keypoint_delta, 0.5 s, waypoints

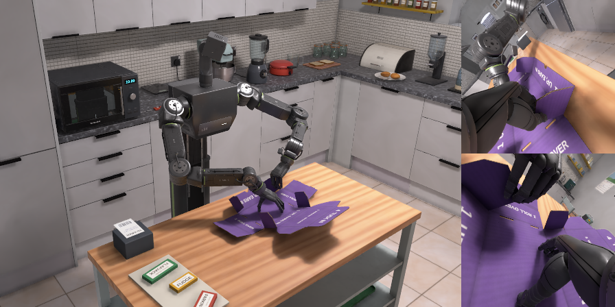R 186 1095 1759, 1 100 0, 99 -1 10, 81, tips 14 -7 103, 18 89 104, 2 93 104, -10 90 102, -24 88 86. L 223 1046 1887, 1 100 -2, 74 0 67, 0, tips 14 -33 104, 18 -43 106, 3 -43 104, -11 -39 102, -23 -40 92. Base. Camera 1107, 1 42 91, 100 -1 0

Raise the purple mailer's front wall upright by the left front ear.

R500509500507499501486502500t501500500i499501500m504490502r499500500l500500500 L522541476507500501500500495t502467482i497521489m500509495r502505497l500500500
